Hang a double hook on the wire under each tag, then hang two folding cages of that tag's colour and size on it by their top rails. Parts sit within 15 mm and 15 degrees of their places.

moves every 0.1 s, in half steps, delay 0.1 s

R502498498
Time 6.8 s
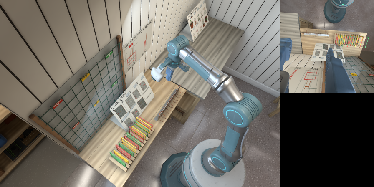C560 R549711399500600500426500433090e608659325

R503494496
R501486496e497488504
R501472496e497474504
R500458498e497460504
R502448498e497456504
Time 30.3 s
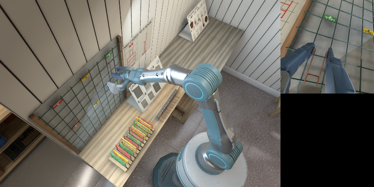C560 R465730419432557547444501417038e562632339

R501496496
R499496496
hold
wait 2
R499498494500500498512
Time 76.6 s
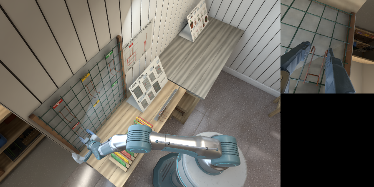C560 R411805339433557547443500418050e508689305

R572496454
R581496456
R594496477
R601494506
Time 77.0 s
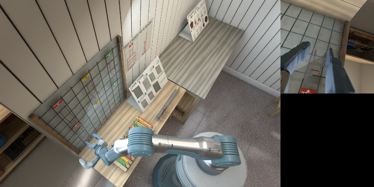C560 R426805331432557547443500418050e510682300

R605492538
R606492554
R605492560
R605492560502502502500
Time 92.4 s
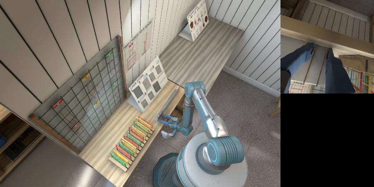C560 R552861395430553548444499417038e594738396

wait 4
R500478498
R500458498
R500444498
R500438498
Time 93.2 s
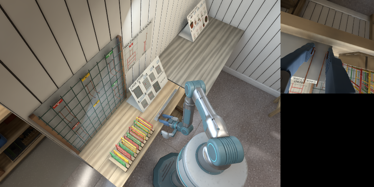C560 R553856395430553548444500417038e593732397

R500422498
R501406496
R497394493502500500500
R493388493
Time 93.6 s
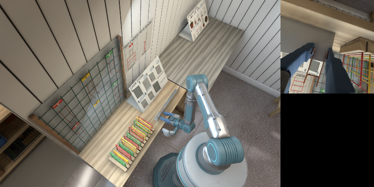C560 R553840395430553548443500418038e593716399

R483386491
R476388487
R464392483
R453398479
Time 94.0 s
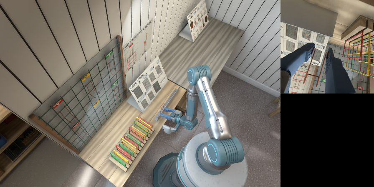C560 R549818393430553548443500418038e586693396

R437406476
R426416472
R416428470
R409440467
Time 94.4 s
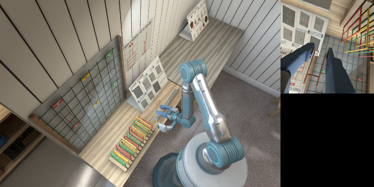C560 R536800388430553548443500418038e566674383

R403454466
R399466465
R395476464
R393484464
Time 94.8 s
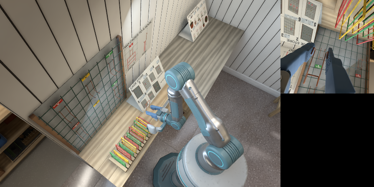C560 R516792382430553548443500418038e546665363

R393492464
R395496464
R395498464
R395498464
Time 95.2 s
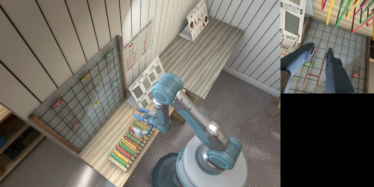C560 R494791375430553548443500418038e533662345

R392498466
R394500468
R395506476
R395512487
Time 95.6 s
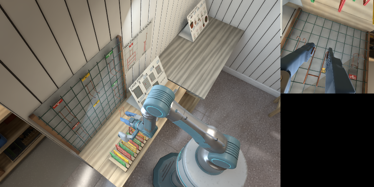C560 R472791369430553548443500418038e525663332

R399522506
R411528520
R436526529
R458520527
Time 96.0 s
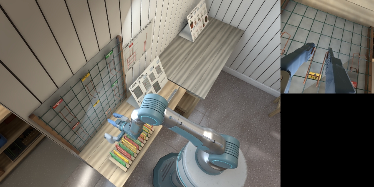C560 R452796370430553548443500418038e520671330

R483510517
R497502506
hold
R504496501
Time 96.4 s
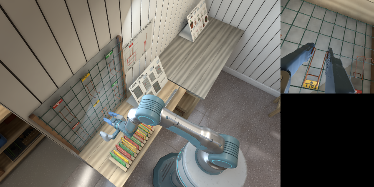C560 R448799373430553548443500418038e519674331

hold
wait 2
R504498503
R506498503
hold
